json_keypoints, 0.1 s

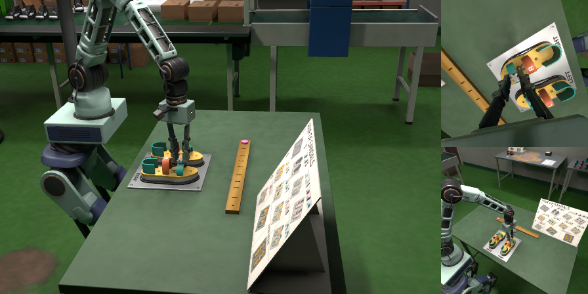R 398 -236 915, 0 0 -100, -97 25 0, 23. Base. Camera 719 -1611 1616, -12 89 -43, 99 13 -3
{"arm": {"points": [397.5, -236.3, 1034.9, 418.5, -241.8, 914.9, 377.1, -231.0, 914.8]}, "base": [0.0, 0.0, 0.000]}

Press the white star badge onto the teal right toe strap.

{"arm": {"points": [397.8, -236.3, 1037.9, 413.4, -240.5, 917.9, 382.2, -232.3, 917.9]}}
